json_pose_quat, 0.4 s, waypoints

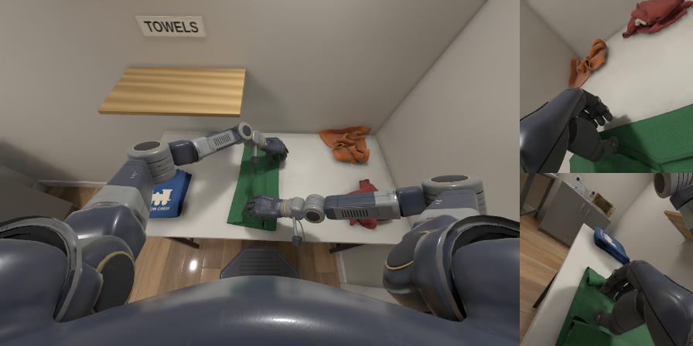R 293 17 36, 8 39 -92, 18 90 40, 26, tips 15 26 124, 21 68 125, 4 67 125, -12 68 121, -28 70 109. L 551 -81 37, 3 -18 -98, -18 97 -18, 26, tips 15 -26 124, 21 -67 125, 4 -67 125, -12 -68 122, -27 -70 109. Base. Head 0 60. Camera 102 -1 695, 50 0 -87, 0 -100 0
{"right": {"position": [0.293, 0.017, 0.036], "rotation": [0.019, 0.096, 0.975, 0.201], "gripper": 0.026, "thumb": [0.015, 0.026, 0.124], "index": [0.021, 0.068, 0.125], "middle": [0.004, 0.067, 0.125], "ring": [-0.012, 0.068, 0.121], "little": [-0.028, 0.070, 0.109]}, "left": {"position": [0.551, -0.081, 0.037], "rotation": [0.007, -0.090, 0.992, -0.090], "gripper": 0.026, "thumb": [0.015, -0.026, 0.124], "index": [0.021, -0.067, 0.125], "middle": [0.004, -0.067, 0.125], "ring": [-0.012, -0.068, 0.122], "little": [-0.027, -0.070, 0.109]}, "base": [0.000, 0.000, 0.000], "head": [-0.001, 1.046]}

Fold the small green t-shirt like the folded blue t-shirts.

{"right": {"position": [0.285, -0.020, 0.082], "rotation": [0.023, 0.178, 0.975, 0.128], "index": [0.021, 0.067, 0.125], "little": [-0.027, 0.070, 0.109]}, "left": {"position": [0.528, -0.092, 0.082], "rotation": [0.033, -0.243, 0.957, -0.157], "thumb": [0.015, -0.025, 0.124], "middle": [0.004, -0.068, 0.125]}, "head": [-0.003, 1.044]}
